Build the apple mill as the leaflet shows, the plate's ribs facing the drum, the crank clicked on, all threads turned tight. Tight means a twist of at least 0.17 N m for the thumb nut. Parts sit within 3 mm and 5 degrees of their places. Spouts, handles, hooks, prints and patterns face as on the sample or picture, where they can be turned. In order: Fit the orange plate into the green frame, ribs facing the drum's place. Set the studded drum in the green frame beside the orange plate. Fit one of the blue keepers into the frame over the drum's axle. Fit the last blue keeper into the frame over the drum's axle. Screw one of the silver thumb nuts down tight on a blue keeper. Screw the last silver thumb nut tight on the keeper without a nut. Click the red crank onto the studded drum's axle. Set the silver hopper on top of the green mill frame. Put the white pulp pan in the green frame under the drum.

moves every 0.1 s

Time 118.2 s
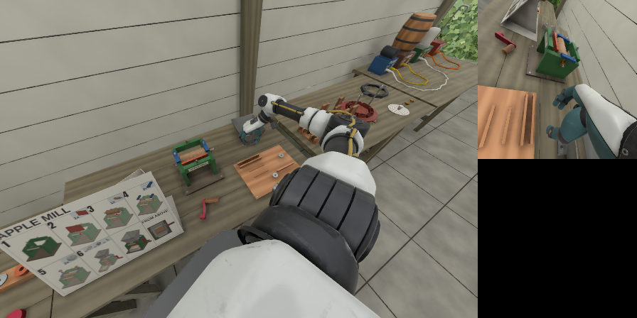C552 R517649393504600498400504498042t515519625i524575625m507575625r490540566l479539560e573574328 E450551

R551521501501513500500
R550521500501512501500
R550521499501511501500
R550520498501511501500
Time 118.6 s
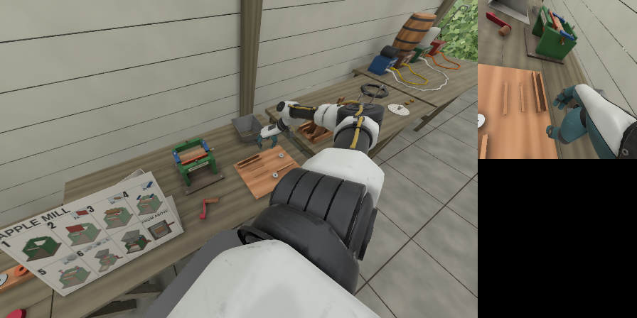C552 R541660395502600499402502518042t515519625i524575625m507575625r490540566l479539560e577567328 E450551

R548518496500511501500
R542516495500510501500
R535512495501508501500
R524507496501505500500
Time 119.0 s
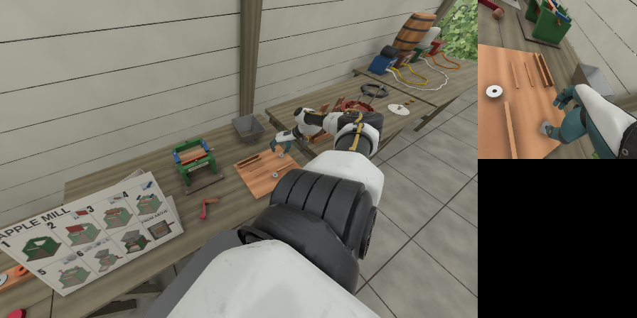C552 R559668394500600500405500532042t515519625i524575625m507575625r490540566l479539560e578572325 E450551

R515503497500503500500
R505500497500502500500
hold
hold
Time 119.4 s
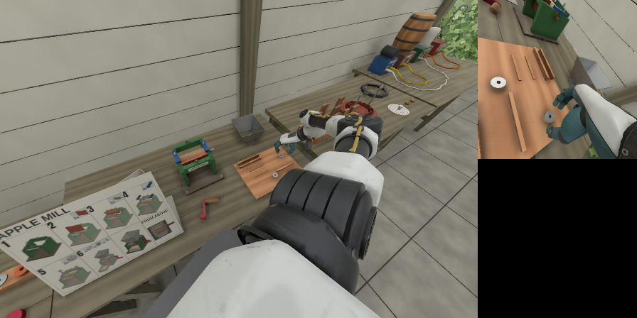C552 R564669393500600500407500535042t515519625i524575625m507575625r490540566l479539560e579573324 E450551

hold
R499497498
hold
R498496498
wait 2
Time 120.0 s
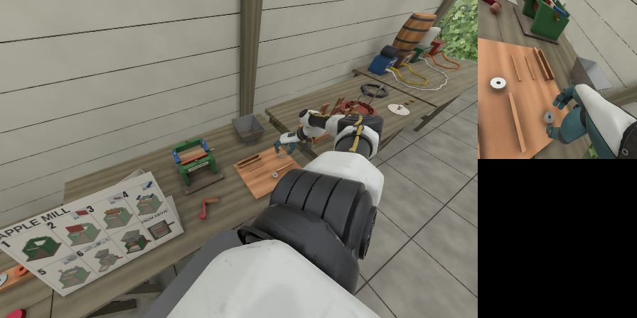C552 R563669393500600500406500535042t515519625i524575625m507575625r490540566l479539560e579573324 E450551

hold
R498500498
R498502499
R499506499
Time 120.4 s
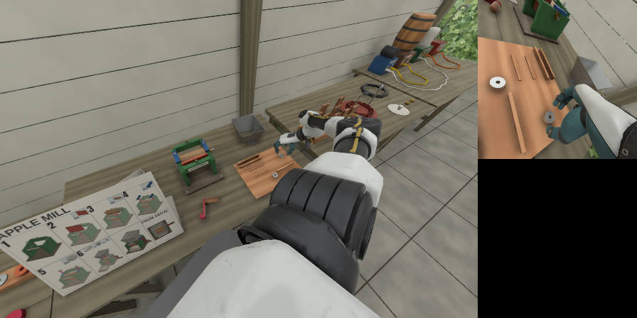C552 R563670394500600500406500535042t515519625i524575625m507575625r490540566l479539560e578574324 E450551

R499509499
R498512499
R498512498
R498508497
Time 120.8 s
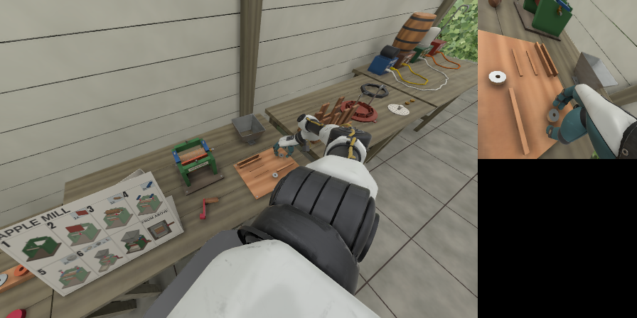C552 R563675394500600500406500535042t515519625i524575625m507575625r490540566l479539560e575582323 E450551

R498504497
hold
hold
hold
Rt500507500i500495500m500495500
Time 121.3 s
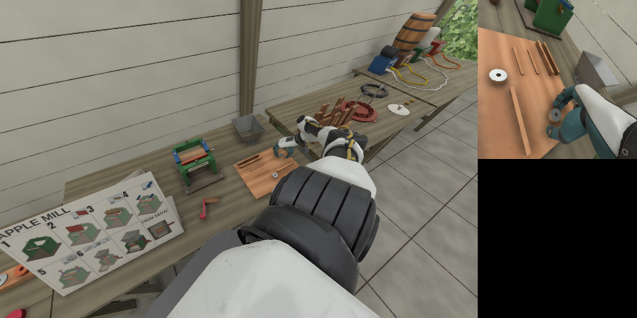C552 R563677394500600500406500535042t515519625i524575625m507575625r490540566l479539560e574584323 E450551

R498498498
Ri500495500m500495500
Rt500505500i500495500m500495500
R499497498t500504500i500495500m500495500
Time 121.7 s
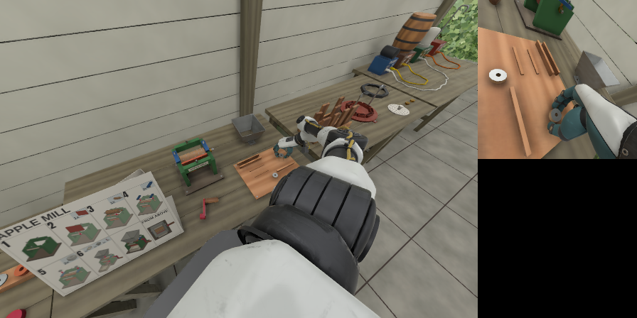C552 R563677394500600500406500535027t515527625i524568626m507569625r490540566l479539560e574584323 E450551

Rt500504500i500495500m500495500
Rt500505500i500494500m500495500
Rt499500500i500497500m499500500
Rt500508498i499497499m500497499l500500499
